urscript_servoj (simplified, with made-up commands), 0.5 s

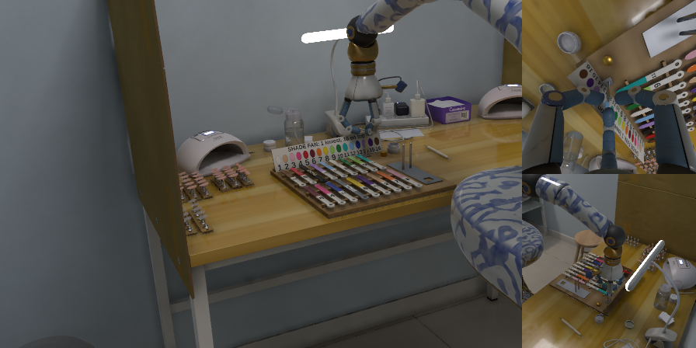R joints -5 56 9 63 -8 63 -111, 649 98 72, -1 0 -100, -58 82 1, 19, tips 0 -17 133, 15 9 133, -15 9 133. Torso joints 474. Base. Camera -647 690 477, 92 -22 -33, -26 -96 -8
servoj([-0.0854, 0.9731, 0.1551, 1.0940, -0.1419, 1.0970, -1.9440])
rq_move(221)
set_thumb([0.000, -0.017, 0.133])
set_index([0.015, 0.009, 0.133])
set_middle([-0.015, 0.009, 0.133])
set_torso([0.474])
set_base([0.000, 0.000, 0.0000])

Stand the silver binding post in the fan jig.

servoj([-0.0847, 0.9952, 0.1532, 1.1090, -0.1478, 1.0531, -1.9411])
rq_move(240)
set_thumb([0.000, -0.013, 0.132])
set_index([0.011, 0.006, 0.132])
set_middle([-0.011, 0.006, 0.132])
set_base([0.000, 0.000, -0.0001])
